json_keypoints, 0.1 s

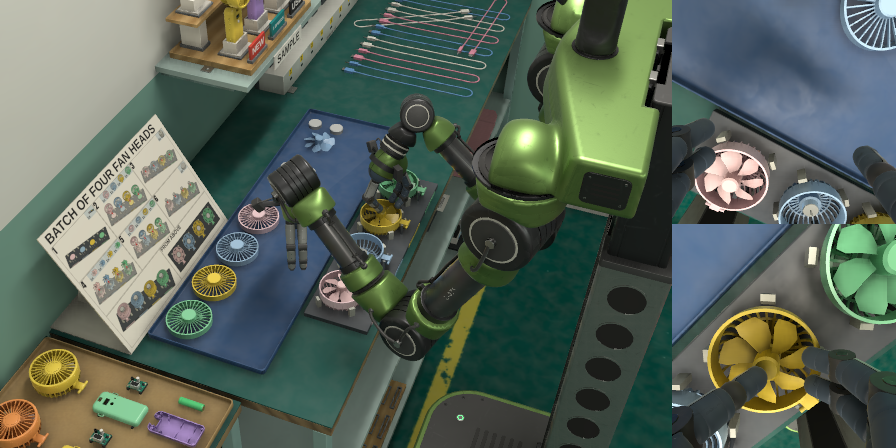R 402 -195 70, -1 -3 -100, -60 -80 3, 26, tips 0 -21 143, 12 22 147, -12 22 147. L 518 44 121, 0 0 -100, 42 -91 0, 102, tips 0 61 145, 12 -59 147, -12 -59 147. Base. Camera -18 1197 1348, 27 -68 -68, -93 -37 0
{"right": {"points": [403.5, -191.5, 190.1, 415.7, -176.9, 69.4, 388.3, -213.4, 70.9], "thumb": [0.0, -21.0, 143.5], "index": [11.5, 21.6, 146.9], "middle": [-11.5, 22.0, 146.8]}, "left": {"points": [518.6, 43.7, 241.1, 544.3, -11.3, 120.8, 492.4, 99.7, 121.3], "thumb": [0.0, 60.9, 145.2], "index": [11.5, -58.7, 146.6], "middle": [-11.5, -58.8, 146.7]}, "base": [0.0, 0.0, 0.000]}

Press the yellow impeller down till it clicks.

{"right": {"points": [407.1, -189.2, 188.4, 411.9, -182.0, 67.5, 391.7, -208.8, 69.8], "thumb": [0.0, -14.0, 142.5], "index": [11.5, 11.6, 143.9], "middle": [-11.5, 13.0, 143.8]}, "left": {"points": [519.8, 42.5, 241.1, 545.4, -12.4, 120.6, 493.4, 98.8, 121.5], "thumb": [0.0, 61.4, 145.2], "index": [11.5, -59.0, 146.5], "middle": [-11.5, -59.2, 146.7]}, "base": [-0.1, -0.2, 0.000]}
